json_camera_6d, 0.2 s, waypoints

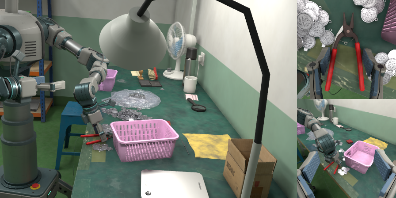R -302 -54 1016, 62 -15 77, 78 18 -60, 96. L -204 156 1359, 22 85 49, 46 35 -82, 61. Camera 643, 8 -94 -34
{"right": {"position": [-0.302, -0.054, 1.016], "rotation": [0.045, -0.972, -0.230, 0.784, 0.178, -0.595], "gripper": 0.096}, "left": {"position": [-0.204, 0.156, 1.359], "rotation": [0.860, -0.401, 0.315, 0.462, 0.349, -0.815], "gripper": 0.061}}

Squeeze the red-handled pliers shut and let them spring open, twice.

{"right": {"position": [-0.302, -0.054, 1.017], "rotation": [0.045, -0.972, -0.229, 0.784, 0.176, -0.596], "gripper": 0.096}, "left": {"position": [-0.204, 0.156, 1.359], "rotation": [0.863, -0.401, 0.309, 0.455, 0.347, -0.820], "gripper": 0.055}}
